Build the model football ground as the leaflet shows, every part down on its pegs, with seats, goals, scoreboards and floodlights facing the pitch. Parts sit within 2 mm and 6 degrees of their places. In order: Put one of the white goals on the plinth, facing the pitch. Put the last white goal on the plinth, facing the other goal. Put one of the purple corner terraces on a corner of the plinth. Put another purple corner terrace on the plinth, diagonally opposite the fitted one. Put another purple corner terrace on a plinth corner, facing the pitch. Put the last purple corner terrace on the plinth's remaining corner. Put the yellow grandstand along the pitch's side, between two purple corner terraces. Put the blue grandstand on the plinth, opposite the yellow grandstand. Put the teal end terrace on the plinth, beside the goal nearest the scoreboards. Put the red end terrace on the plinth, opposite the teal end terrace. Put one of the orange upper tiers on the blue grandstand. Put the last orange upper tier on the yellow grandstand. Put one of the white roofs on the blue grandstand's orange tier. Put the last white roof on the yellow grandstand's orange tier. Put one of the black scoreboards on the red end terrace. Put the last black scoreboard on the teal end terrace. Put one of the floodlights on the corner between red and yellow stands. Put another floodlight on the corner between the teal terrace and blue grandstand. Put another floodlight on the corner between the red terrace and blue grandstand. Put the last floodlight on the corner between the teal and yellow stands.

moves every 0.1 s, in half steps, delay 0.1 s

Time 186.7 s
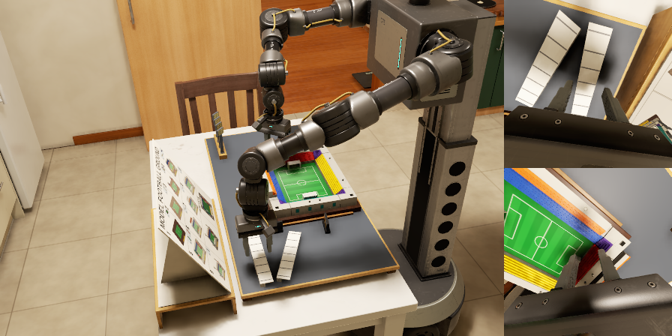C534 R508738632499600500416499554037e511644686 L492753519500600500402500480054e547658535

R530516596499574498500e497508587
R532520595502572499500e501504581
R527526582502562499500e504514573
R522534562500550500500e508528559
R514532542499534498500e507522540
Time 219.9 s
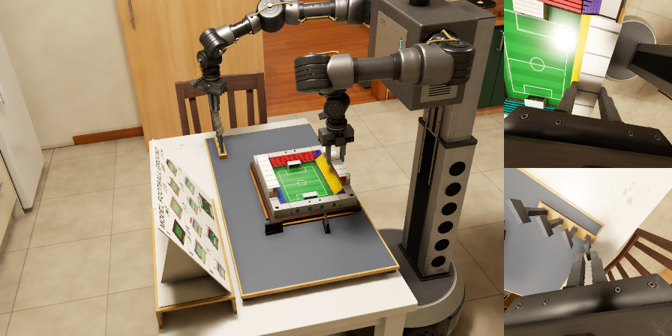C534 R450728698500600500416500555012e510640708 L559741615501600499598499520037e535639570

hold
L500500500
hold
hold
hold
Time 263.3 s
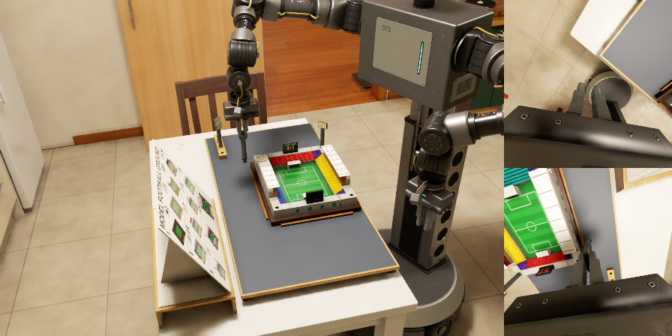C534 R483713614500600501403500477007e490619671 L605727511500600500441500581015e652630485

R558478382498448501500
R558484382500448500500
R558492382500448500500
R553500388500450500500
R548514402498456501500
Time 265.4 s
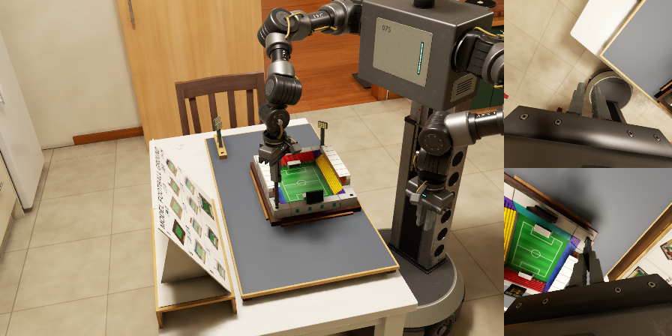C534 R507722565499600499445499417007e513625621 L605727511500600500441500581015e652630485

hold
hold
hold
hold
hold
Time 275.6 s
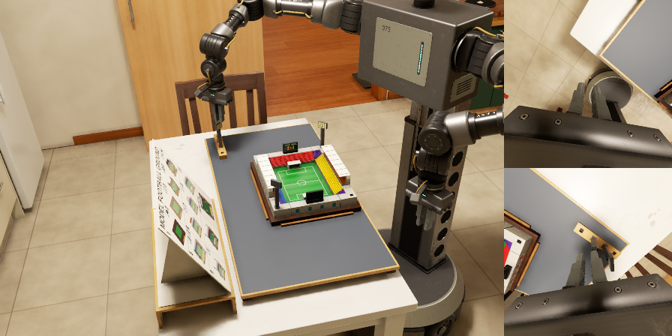C534 R456727674500600499414500552013e492630715 L605727511500600500441500581015e652630485

R497504508500502500500
hold
hold
hold
hold
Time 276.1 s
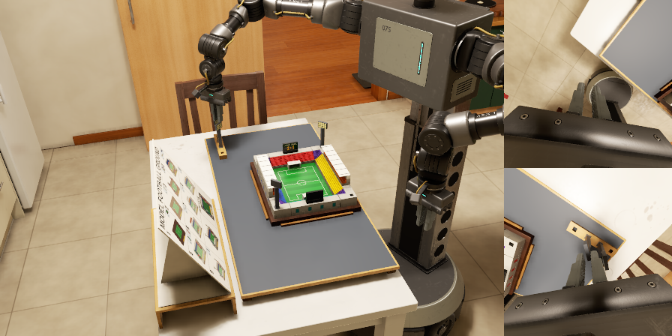C534 R455729676500600500416500555013e493631716 L605727511500600500441500581015e652630485

hold
hold
hold
hold
hold
R499508498
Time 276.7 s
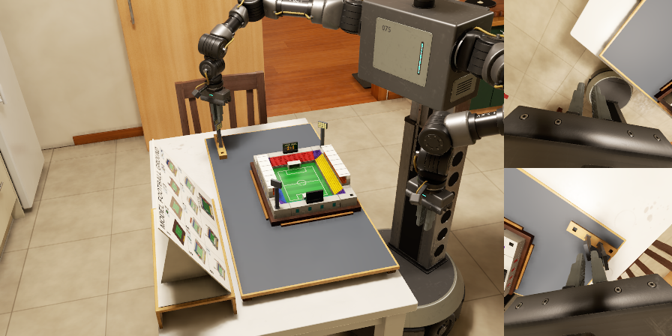C534 R455728676500600500416500555013e492631716 L605727511500600500441500581015e652630485

R500518496
R501528497500498500500e497524499
R500532500e499530496
R501530502
R500522500
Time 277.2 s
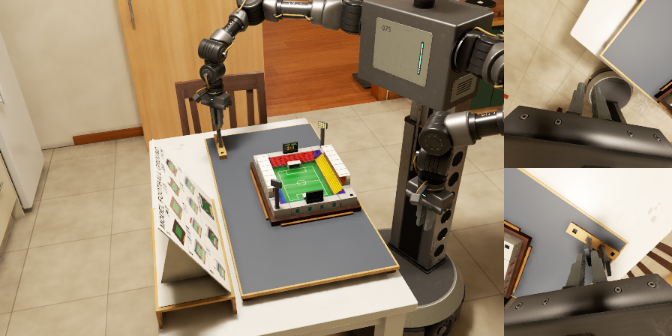C534 R455733676500600500416500554013e492635715 L605727511500600500441500581015e652630485

R500512500
hold
hold
R502500499500500500487
hold
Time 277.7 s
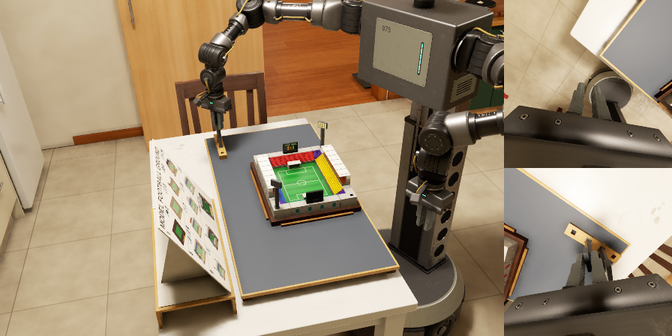C534 R455737676500600500416500554013e492637714 L605727511500600500441500581015e652630485

hold
hold
hold
hold
R500490500
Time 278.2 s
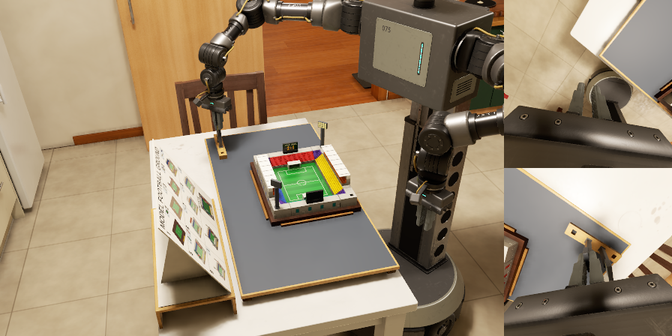C534 R455737676500600500416500554007e492637714 L605727511500600500441500581015e652630485

R500480500
R500464500
R503452497
R513448489
R525456476
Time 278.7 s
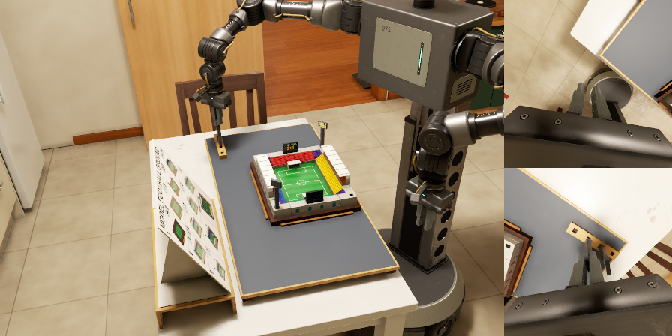C534 R455730676500600500416500554007e492633716 L605727511500600500441500581015e652630485

R547468454
R568478431
R583482419
R587484413e487488456
R589484413502502499500e485482444
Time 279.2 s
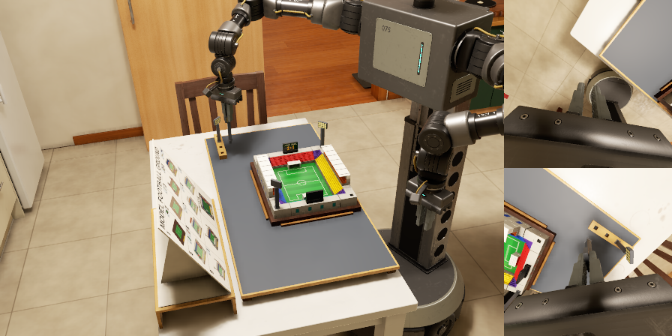C534 R468722663499600500416500554007e492630714 L605727511500600500441500581015e652630485

R587486413
R578494425
R566502436
R543510460
R524512478497500499500
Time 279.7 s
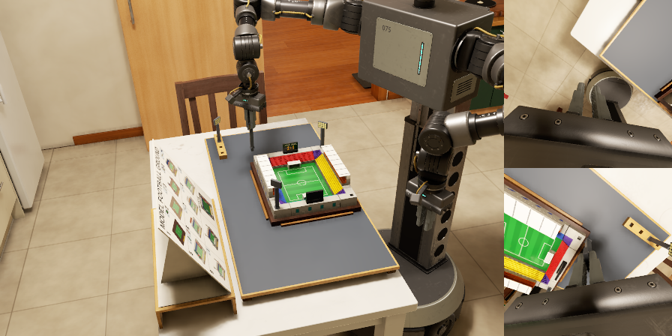C534 R489720643499600501416499555007e489628699 L605728511500600500441500581015e652630485

R508510493
hold
R500500500
hold
hold
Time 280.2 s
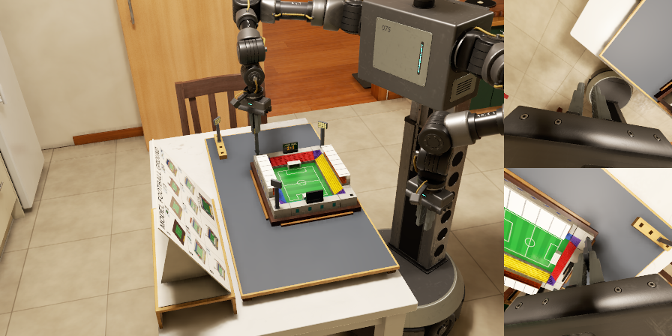C534 R492722641500600500417500555007e488629696 L605727511500600500441500581015e652630485

hold
hold
hold
hold
hold
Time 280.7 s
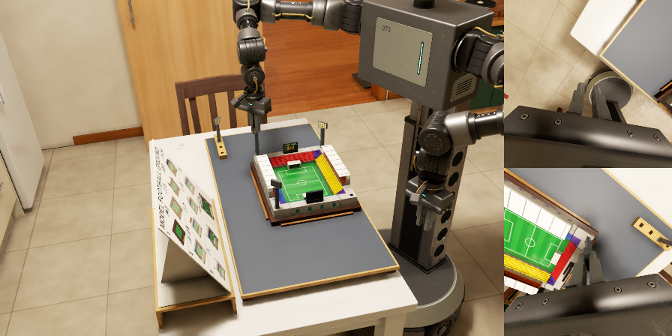C534 R492722640500600500416500555007e488629696 L605727511500600500441500581015e652630485

hold
hold
R500500500
R500504500
R499508498
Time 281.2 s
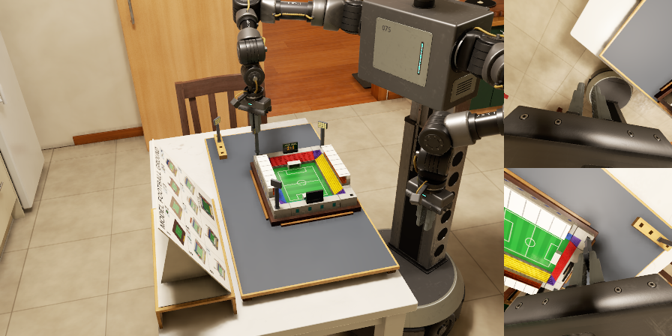C534 R492722640500600500416500555007e488629696 L605727511500600500441500581015e652630485

R499512498
R500512500
R501510502
R500508500
R500508500
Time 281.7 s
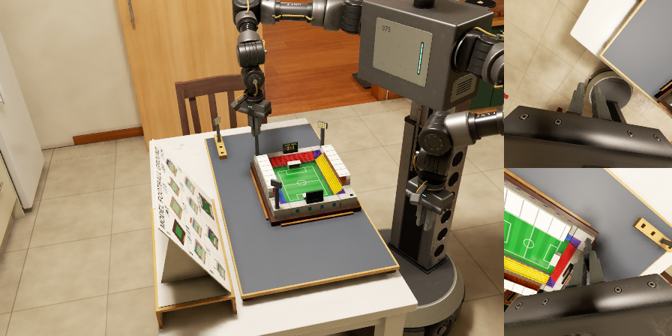C534 R492724640500600500416500555007e488631695 L605727511500600500441500581015e652630485

R500510500
R500510500
R500510500
R502510499
R502508499
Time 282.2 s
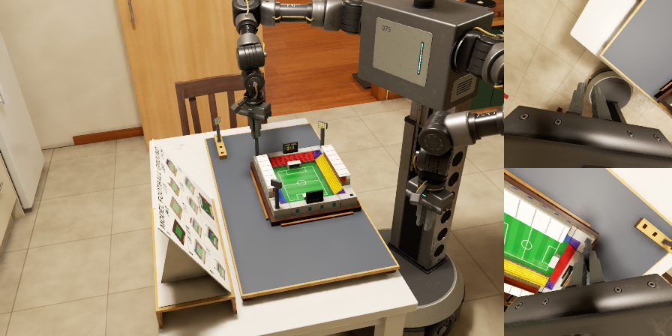C534 R491727640500600500417500555007e488632695 L605727511500600500441500581015e652630485

R500504500
hold
hold
R500502500
hold
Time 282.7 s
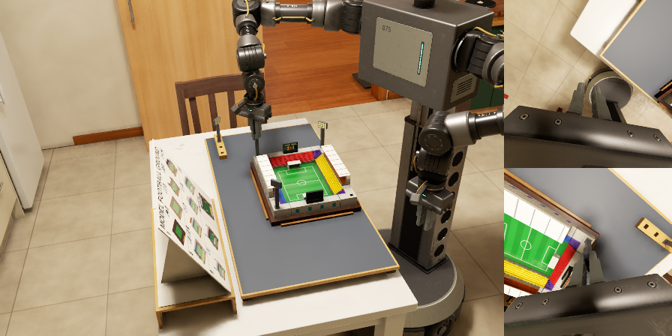C534 R492728640500600500416500555007e488633695 L605727511500600500441500581015e652630485

hold
hold
hold
hold
hold
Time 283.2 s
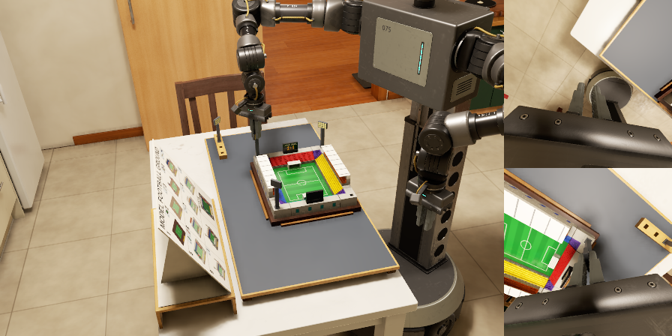C534 R492728640500600500417500555007e488633695 L605727511500600500441500581015e652630485

hold
hold
hold
hold
hold
R500502500500500500510
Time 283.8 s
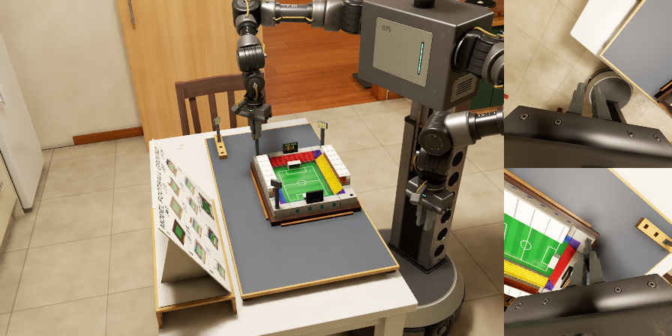C534 R492728640500600500417500555007e488633695 L605727511500600500441500581015e652630485

hold
hold
hold
R500496500
R500488500
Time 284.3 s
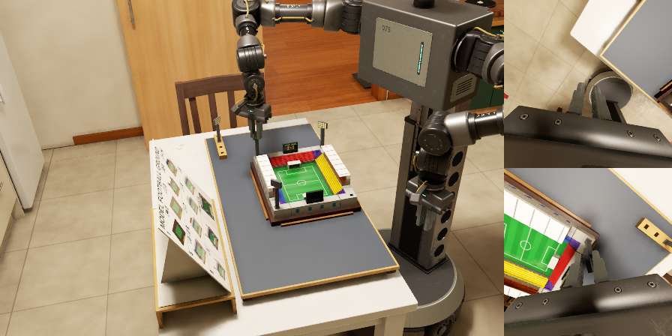C534 R492728640500600500417500555017e488633695 L605727511500600500441500581015e652630485

R500474500
R501456502500502500500
R498446505500508500507e505458509
R490456512500522500500e507454508
R484472519500538500500e507464519
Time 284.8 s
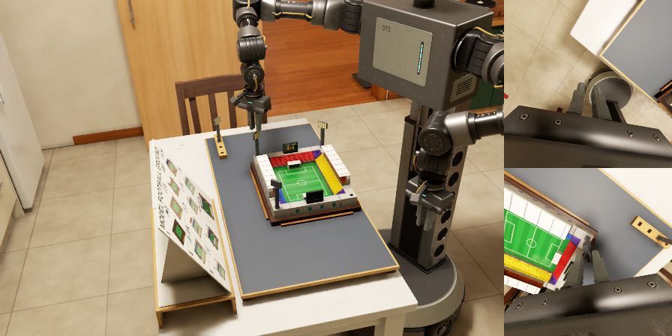C534 R491719641500600500419500558022e488628696 L605727511500600500441500581015e652630485

R475492531500556500500e506490528
R469502537500570500500e506506532
R468508540500574500500e505512536
R468510540500574500500e506512532
R468510540500576500500
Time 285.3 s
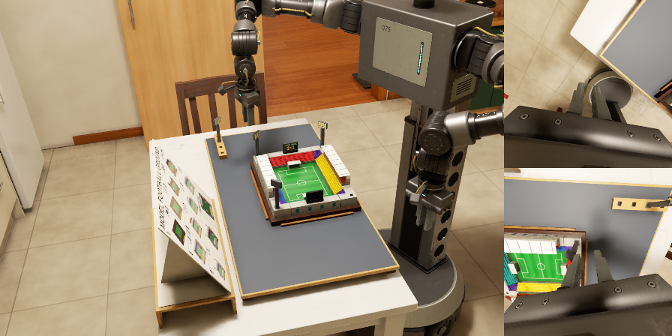C534 R484718649500600500460500592024e490625703 L605727511500600500441500581015e652630485

R468508540500576500500
R470508539500574500500
R468510540500576500500
R467510538500576500500
R467508538502574499500
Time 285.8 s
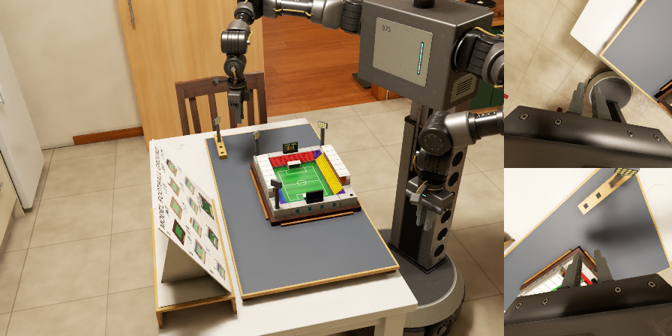C534 R476720659500600500526500597024e492628712 L605727511500600500441500581015e652630485

R468508540502574499500
R468508540500574500500e508504521
R468510540501574502500
R468508540501576502500
R469508537500574500500
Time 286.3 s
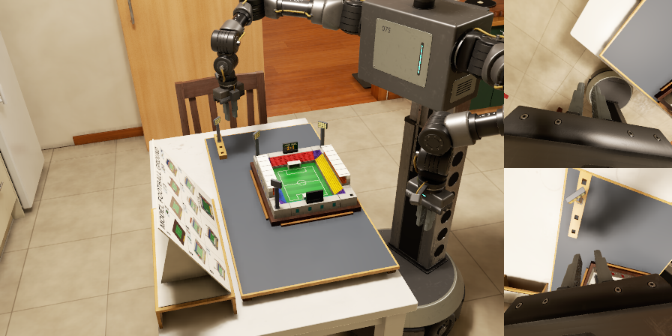C534 R468722669500600500580500560024e493631718 L605727511500600500441500581015e652630485

R467510538500574500500
R468510540500574500500
R468508540500576500500
R468508540500576500500
R467510538501574502500e503504507
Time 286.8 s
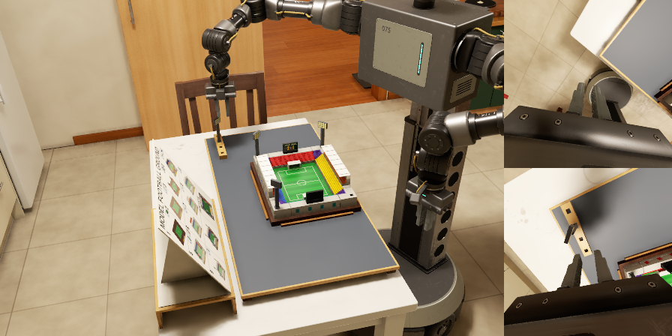C534 R459725678501600500600499498024e495634722 L605727511500600500441500581015e652630485

R469512537501572502500
R472512534500566500500
R481514524500548500500
R488512513500528500500
R494506507
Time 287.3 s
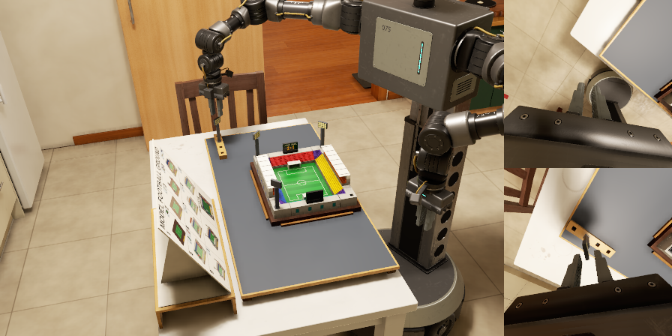C534 R453728686500600500585499447024e495637724 L605727511500600500441500581015e652630485

hold
R500500500501500502500
hold
hold
hold
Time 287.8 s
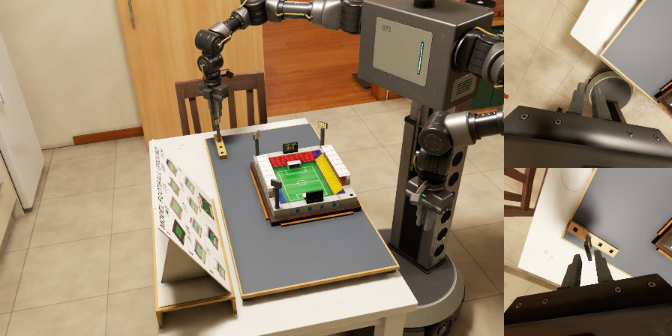C534 R452728687500600500583500445024e495637724 L605727511500600500441500581015e652630485

hold
hold
hold
hold
hold
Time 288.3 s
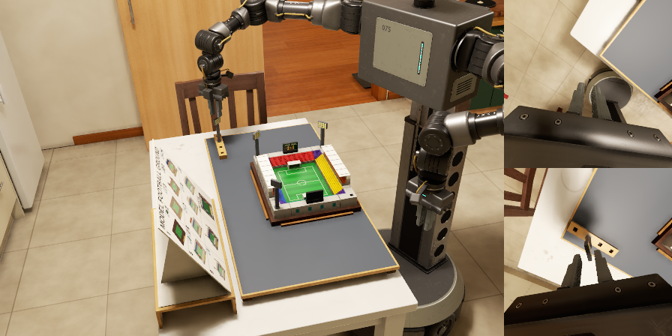C534 R452728687500600500583500445024e495637724 L605727511500600500441500581015e652630485

R502508499
R502516499
R502528499
R500532500
R500530500
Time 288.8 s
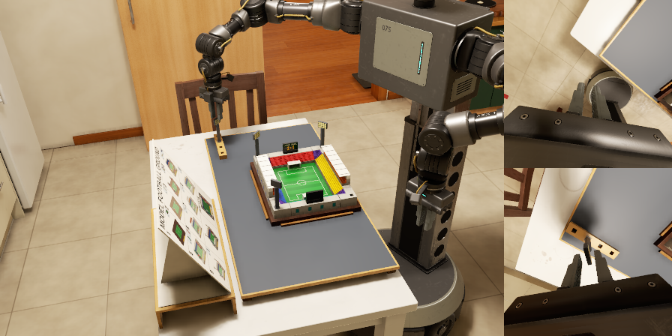C534 R453732687500600500583500445024e495639723 L605727511500600500441500581015e652630485

R500524500
hold
hold
hold
R500500500500500500476
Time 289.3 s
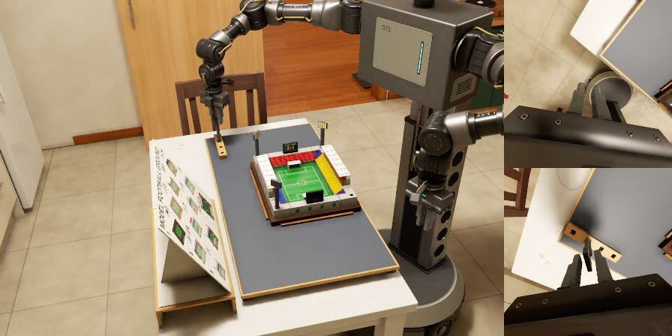C534 R452736687500600500583500445024e495641722 L605727511500600500441500581015e652630485

hold
hold
hold
hold
hold
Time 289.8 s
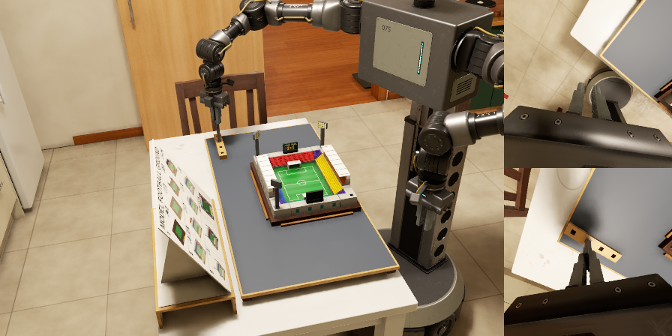C534 R452737687500600500583500445007e495641722 L605727511500600500441500581015e652630485

hold
hold
R501490502
R502478499
R503460497500498500500
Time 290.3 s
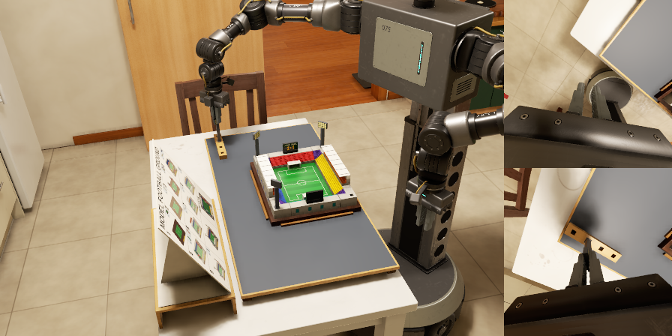C534 R452735687500600500583500445007e495641722 L605727511500600500441500581015e652630485

R506448493500494500500
R521440481500484500500
R538438464500470500500e505458507
R558436444500454500500e502446499
R573432427499444498500e499436487
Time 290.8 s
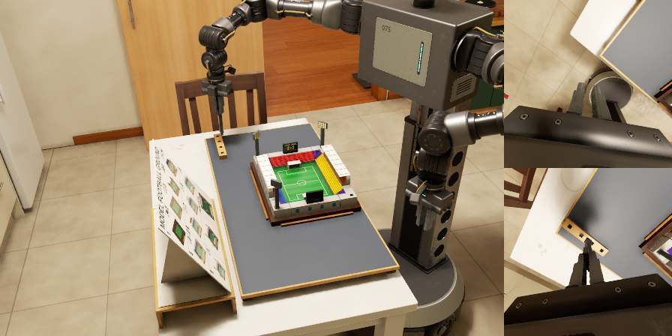C534 R458722682499600499591500458007e496635725 L605727511500600500441500581015e652630485

R581432422501438497500e496442478
R582434424501436497500e496438467
R581432422499436498500e496440461
R581432422499436498500e497434454
R581432420499436498500e498432443
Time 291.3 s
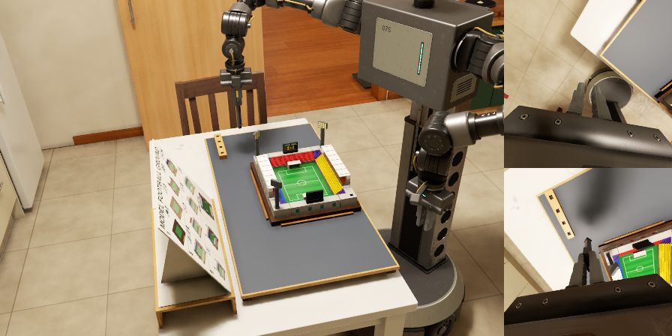C534 R478705663500600499599500511007e496619719 L605728511500600500441500581015e652630485

R581436420502436499500e497436437
R584454419502436499500e496448427
R584476419501434497500
R587498413499430498500
R591514412499428498500
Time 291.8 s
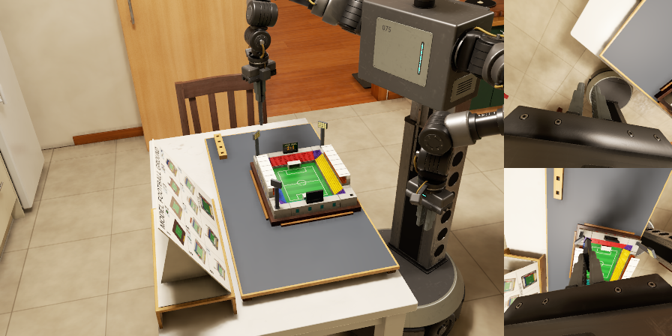C534 R499693643500600501578500563007e495605702 L605727511500600500441500581015e652630485

R592524409499428498500
R592526409499428498500e503496373
R594526409499428498500
R592524411499428498500
R591524412499428498500
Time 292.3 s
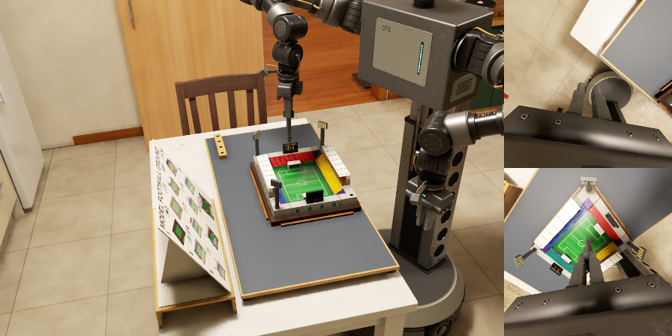C534 R523699620500600501524499597007e495603671 L605727511500600500441500581015e652630485

R591526412498428501500e539510367
R592526411498428501500e551510369
R592524411500428500500e556514378
R592524411499428498500e563520386
R591526412497430499500e572522391
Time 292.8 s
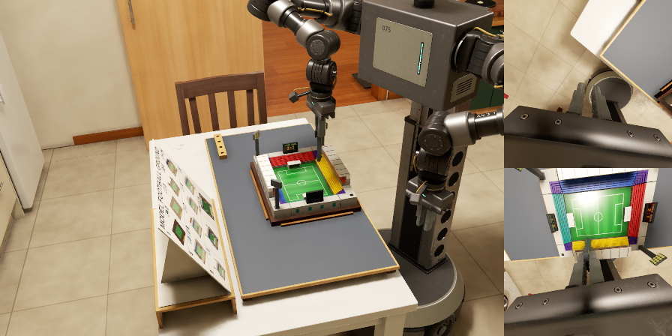C534 R546706598500600501461499592007e506607638 L605727511500600500441500581015e652630485

R581536420498436501500e564536405
R574546429498442501500
R558552444498454501500
R543552456497464499500
R527542475499478498500
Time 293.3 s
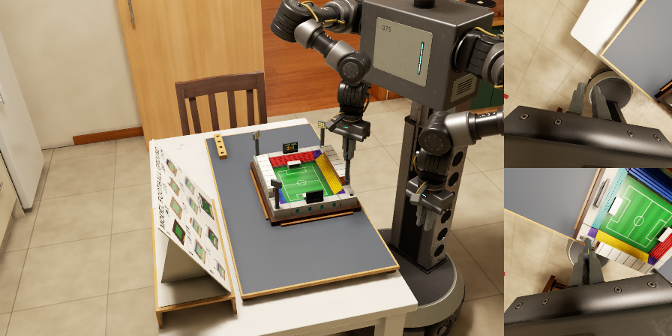C534 R565716580500600500421499562007e523616615 L605727511500600500441500581015e652630485

R514530486500488500500
R505516496
hold
hold
hold
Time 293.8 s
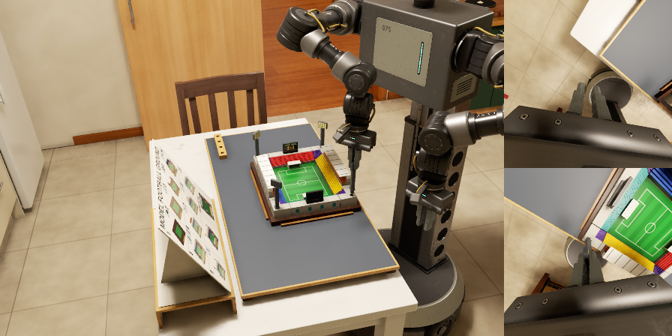C534 R568722577500600500417499555007e527621610 L605727511500600500441500581015e652630485

hold
hold
hold
hold
hold
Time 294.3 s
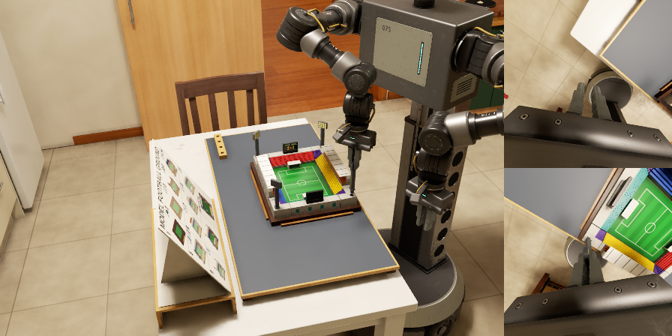C534 R568722577500600500417499555007e527621610 L605727511500600500441500581015e652630485

hold
hold
R500504500
R499508503497500499500
R499512503
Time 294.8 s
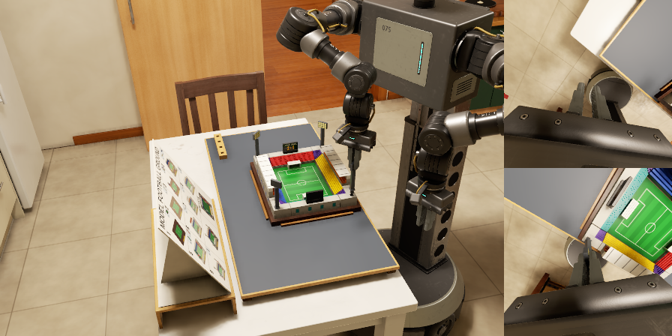C534 R568722577500600500417500555007e527621610 L605727511500600500441500581015e652630485

R498510501
R500510500
R500508500
R500510500
R500510500
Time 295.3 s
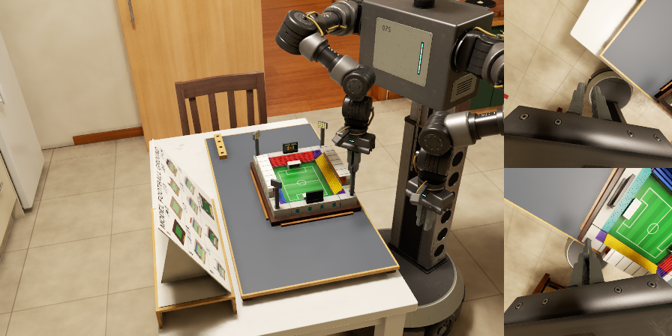C534 R568725578500600500417500555007e526623610 L605727511500600500441500581015e652630485

R500510500
R500510500
R500510500
R500508500
R500506500
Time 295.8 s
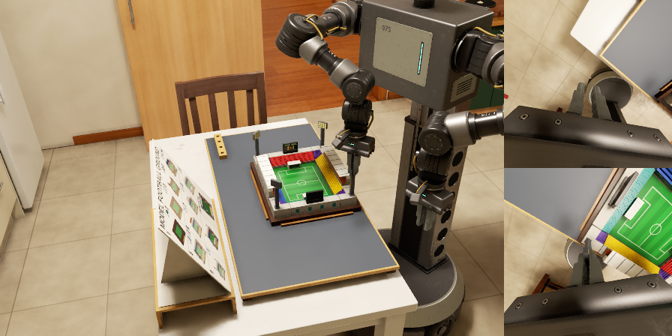C534 R568727578500600499417500555007e526626610 L605727511500600500441500581015e652630485

hold
hold
hold
hold
hold
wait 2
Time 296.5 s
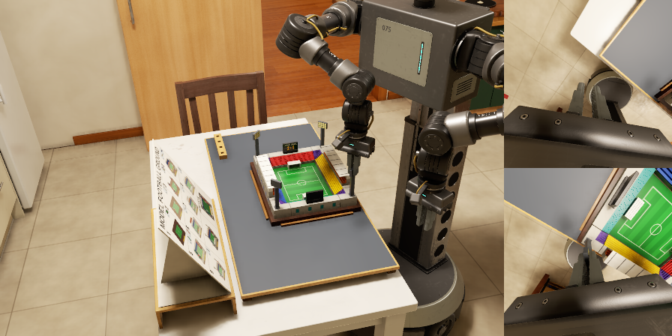C534 R568728578500600500417500555007e526626609 L605727511500600500441500581015e652630485

hold
R500500500
hold
hold
hold
